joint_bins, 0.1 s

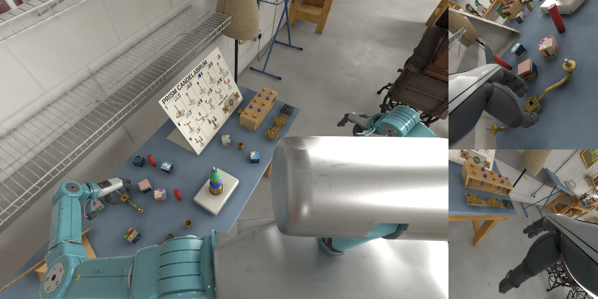R joints 37 60 -21 126 48 -86 41, 479 -316 201, 0 0 -100, 100 0 0, 96, tips 15 -12 123, 21 106 124, 4 106 125. L joints 4 65 2 68 104 -65 -74, 404 557 35, 0 0 -100, -75 66 0, 45, tips 15 -17 124, 24 -77 125, 7 -77 125. Torso joints 282. Base. Camera 15 162 875, 56 -3 -83, -9 -100 -3

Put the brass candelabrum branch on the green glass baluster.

128 128 128 128 128 128 128 255 128 128 128 128 128 128 128 128 128 130 125 126 125 126 129 126 119 128 128 128 128 128 128 128 128 128 128 128 128 128
